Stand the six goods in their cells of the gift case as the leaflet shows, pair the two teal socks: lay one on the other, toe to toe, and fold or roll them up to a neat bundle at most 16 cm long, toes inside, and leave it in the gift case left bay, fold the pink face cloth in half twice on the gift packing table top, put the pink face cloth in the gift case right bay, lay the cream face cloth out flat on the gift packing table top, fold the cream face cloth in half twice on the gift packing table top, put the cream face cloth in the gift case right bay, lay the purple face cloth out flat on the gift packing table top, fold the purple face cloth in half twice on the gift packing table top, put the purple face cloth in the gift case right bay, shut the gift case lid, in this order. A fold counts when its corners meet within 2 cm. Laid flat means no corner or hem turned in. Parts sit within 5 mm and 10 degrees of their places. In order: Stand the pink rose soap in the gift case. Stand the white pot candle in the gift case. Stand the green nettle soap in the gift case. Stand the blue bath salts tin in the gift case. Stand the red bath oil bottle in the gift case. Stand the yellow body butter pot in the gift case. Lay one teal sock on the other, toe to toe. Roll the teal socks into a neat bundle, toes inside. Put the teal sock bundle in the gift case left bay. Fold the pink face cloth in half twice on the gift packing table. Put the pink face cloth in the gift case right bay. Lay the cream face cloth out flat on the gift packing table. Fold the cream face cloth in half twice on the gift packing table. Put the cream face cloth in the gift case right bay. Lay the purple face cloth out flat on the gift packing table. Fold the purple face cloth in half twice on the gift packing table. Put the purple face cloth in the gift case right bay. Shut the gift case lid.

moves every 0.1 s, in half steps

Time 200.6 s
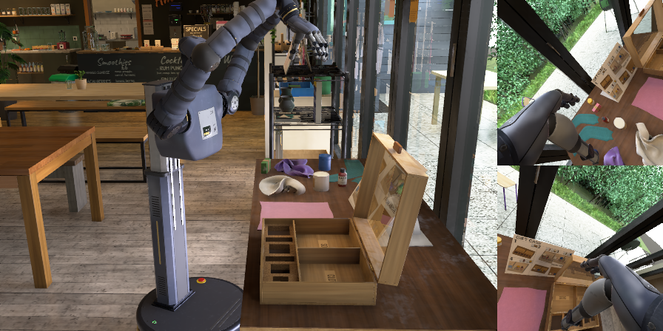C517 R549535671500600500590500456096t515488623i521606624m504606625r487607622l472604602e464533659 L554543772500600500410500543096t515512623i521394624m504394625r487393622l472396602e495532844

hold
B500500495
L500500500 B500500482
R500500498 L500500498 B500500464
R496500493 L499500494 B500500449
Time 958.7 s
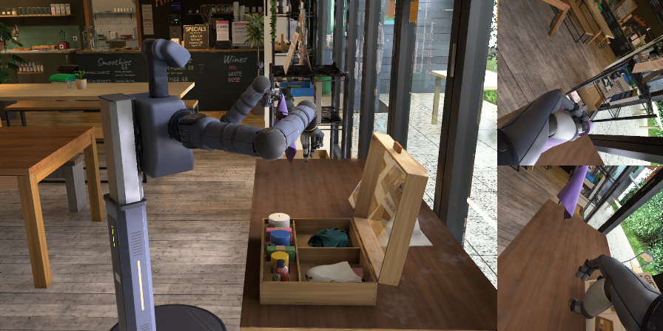C517 R552628695500600501531499595042t515519624i523575625m507576625r490540566l478539560e515590599 L528590806574524562566455439000t514461625i524451625m507448626r490457556l478459551e458625774

R499502514504498499500 L497500500511514514500e484500537
R498502517506496498500 L496498501514518517500e480498542
R501502520507494499500 L497498500518522519500e477496547
R499502521507494499500 L496498498518522519500
R499502521509496498500 L496498498518522519500
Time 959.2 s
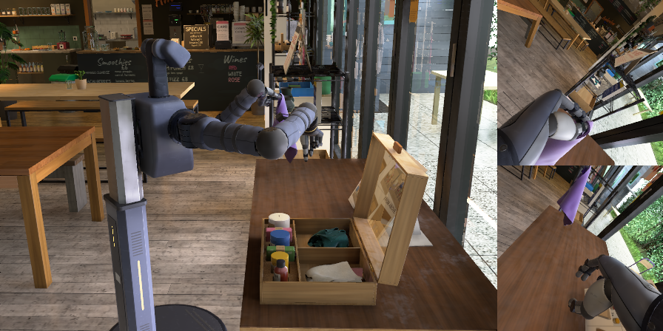C517 R552629701501600507527493596044t515518624i523576625m507576625r490540566l478539560e516590601 L528590805581529552558477422000t515461625i524451625m507448626r490457556l478459551e452625785

R500502518509496498500 L496500498518524519500
R500502518507494499500 L496498498519524520500
R499502521507494499500 L496498498518522522500e477500532
R499502521509496498500 L497498500517522520500
R501502520509496498500 L497498500518522519500
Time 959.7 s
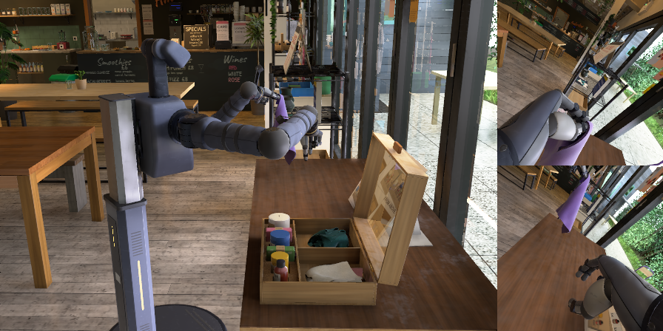C517 R552630707502599515522485596044t515518624i523576625m507576625r490540566l478539560e517591603 L527590805584537539542502409000t515461625i524451625m507448626r490457556l478459551e446626793

R500502518507496499500 L496498498518522519500
R498502520507494499500 L496498498518522519500
R499502521509494498500 L497498500519522520500e475490533
R501502520509496498500 L497498500519522520500
R501502520507496499500 L499496498518524519500
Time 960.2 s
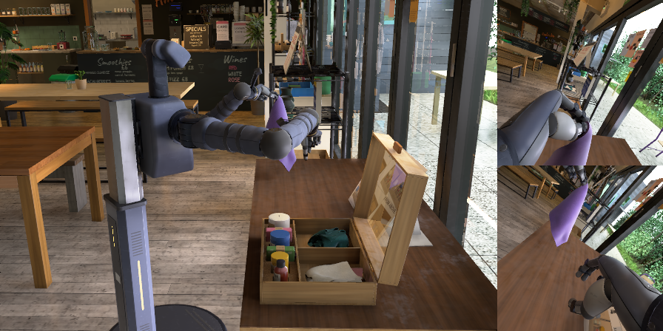C517 R552630713502598522518478596044t515518624i523576625m507576625r490540566l478539560e519592605 L527590804584546529520524405000t515461625i524451625m507448626r490457556l478459551e440624801

R499502521507496499500 L499496498517524520500
R499502521509496498500 L499498498517522520500
R500504518509494498500 L496498498518522519500
R500504518507494499500 L497496497518522519500
R499502521507496499500 L497496497518522519500e476478528
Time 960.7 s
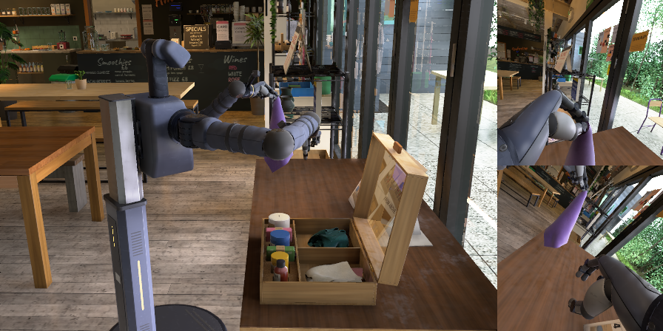C517 R552631718502596529513471595044t515518624i523576625m507577625r490540566l478539560e521593607 L526590803579557521494541409000t515461625i524451625m507448626r490457556l478459551e434622807

R499502521507496499500 L499496498519524520500
R501502520509494498500 L499498498519524520500
R501502520509494498500 L499498498518522519500
R501504520507496499500 L497498497518522519500
R500504518507496499500 L497496497517522520500
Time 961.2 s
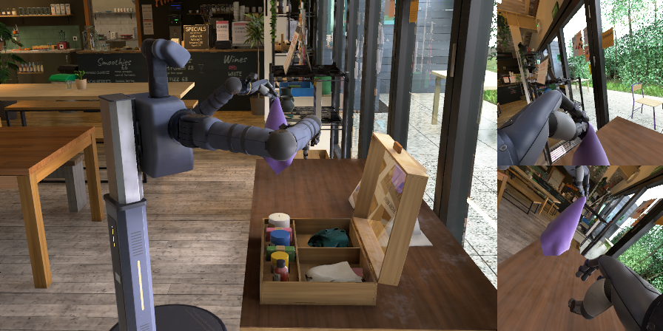C517 R552632724501593536508464593044t515518624i523576625m507577625r490540566l478539560e523594610 L525590802571569516467553422000t515461625i524451625m507448626r490457556l478459551e428616813

R498502520509496498500 L497496497517522520500
R499502521509496498500 L499498498518522519500
R499502521507494499500 L500498497519524520500
R501504520507494499500 L500496497519524520500
R501504520507496499500 L499498496517522520500
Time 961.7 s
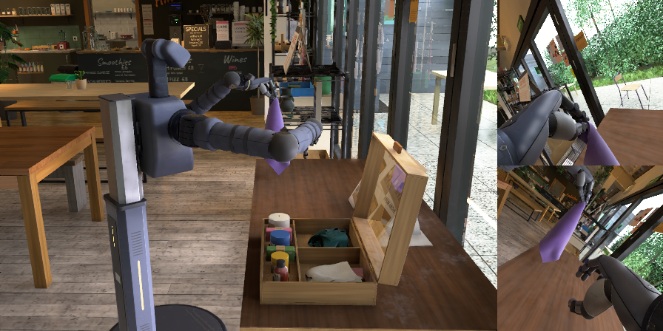C517 R552633730500591542504458591044t515518624i523576625m507577625r490540566l478539560e525597614 L525589801561578515444556440000t515461625i524451625m507448626r490457556l478459551e425611817

R501502520509496498500 L499498496518522519500
R500502518509496498500e506502511 L499498496518522519500
R498504520507494499500e506504513 L499498496518522519500e490472510
R500502518507496499500 L499498498514520517500
R500504513504496499500 L499498498511516514500
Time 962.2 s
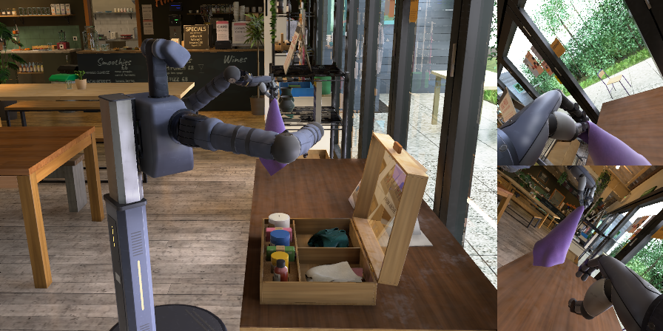C517 R552633736499587549499451587044t515518624i523576625m507577625r490540566l478539560e527599617 L524589801549585517423552463000t515461625i524451625m507448626r490457556l478459551e423604819

R499502508504498499500 L500500497509510511500
R499500506 L500498497505506506500
L499498498
hold
hold
